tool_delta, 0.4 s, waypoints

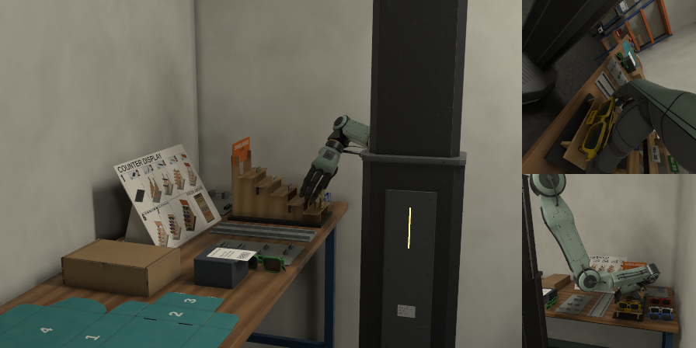R 189 561 2252, -36 93 11, -34 -2 -94, 115, tips 20 -21 143, 27 135 145, 5 127 148, -16 126 145. Base. Camera 656, 0 21 98, 100 1 0

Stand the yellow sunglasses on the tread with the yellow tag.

R499501500500500500500t500505501i499487505m500500500r500501500 B501500500
